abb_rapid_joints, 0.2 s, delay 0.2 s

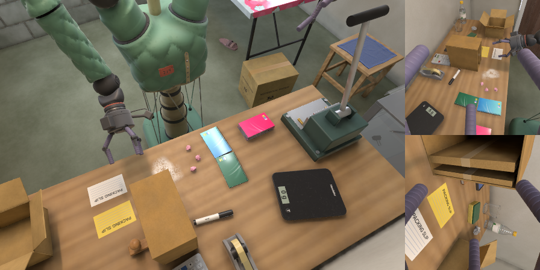R joints 25 4 60 101 -14 -51 43, 541 -291 166, 88 -5 -47, 44 46 77, 102. L joints 21 10 16 87 58 80 89, 550 197 517, 26 -93 -25, -84 -35 42, 102. Torso joints 323. Camera 934 -231 819, -48 23 -85, 43 91 0
T_ROB_R: MoveAbsJ [24.9,4.0,60.3,100.8,-13.6,-50.6,42.5], vmax, fine, tool0;
T_ROB_R: g_MoveTo 101.9;
T_ROB_L: MoveAbsJ [20.7,10.3,15.5,86.6,58.0,79.6,88.8], vmax, fine, tool0;
T_ROB_L: g_MoveTo 102.0;
Set_torso [322.9];

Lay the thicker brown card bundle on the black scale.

T_ROB_R: MoveAbsJ [24.3,5.2,61.8,99.9,-17.8,-55.1,42.4], vmax, fine, tool0;
T_ROB_R: g_MoveTo 102.0;
